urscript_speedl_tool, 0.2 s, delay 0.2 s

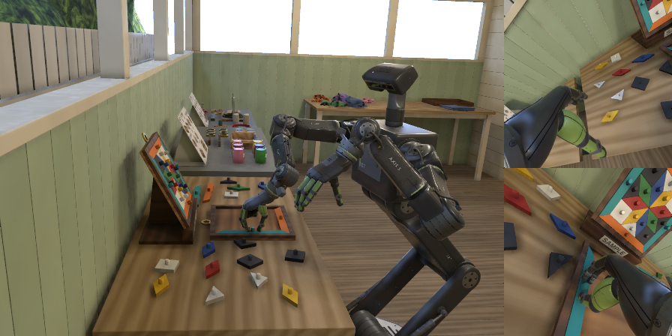R 26 631 1464, -1 100 1, -100 -1 6, 22, tips 15 27 124, 24 64 125, 7 65 125, -10 41 62, -22 40 56. L 191 407 1119, 0 100 0, 97 0 25, 96, tips 15 12 123, 21 -106 124, 4 -106 125, -13 -107 122, -28 -104 102. Base. Camera 666, 1 27 96, 100 -3 0

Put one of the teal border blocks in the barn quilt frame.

speedl(in_tool([0.000, 0.001, -0.010, 0.00, 0.00, 0.00]), a=5) # right
rq_move(175) # right
set_thumb([-0.002, -0.020, 0.000]) # right
set_index([0.000, 0.030, 0.000]) # right
set_middle([0.000, 0.026, 0.000]) # right
set_ring([0.000, 0.000, 0.007]) # right
set_little([0.005, -0.001, 0.006]) # right
speedl(in_tool([0.000, 0.000, 0.000, 0.00, 0.00, 0.00]), a=5) # left
rq_move(0) # left
set_thumb([0.000, 0.000, 0.000]) # left
set_index([0.000, 0.000, 0.000]) # left
set_middle([0.000, 0.000, 0.000]) # left
set_ring([0.000, 0.000, 0.000]) # left
set_little([0.000, 0.000, 0.000]) # left
set_base([0.000, 0.000, 0.00])
